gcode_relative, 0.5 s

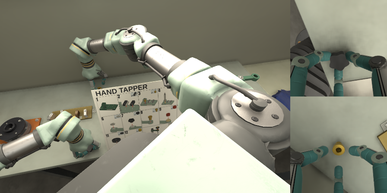R 638 -187 68, 0 0 -100, 19 98 0, 46, tips 0 -31 147, 27 16 147, -27 15 147. L 378 22 22, 0 0 -100, 97 -24 0, 31, tips 0 24 146, 21 -12 146, -19 -12 146. Base. Head -42 54. Camera 82 -50 657, 43 -39 -81, -67 -74 0

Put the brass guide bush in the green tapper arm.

T1 G91 G1 X0.4 Y0.5 Z-31.3 A0.0 B0.0 C0.0 S46.4
T2 G91 G1 X0.0 Y0.0 Z0.0 A0.0 B0.0 C0.0 S15.8
T2 M100 (index) 0.9 0.8 -0.1
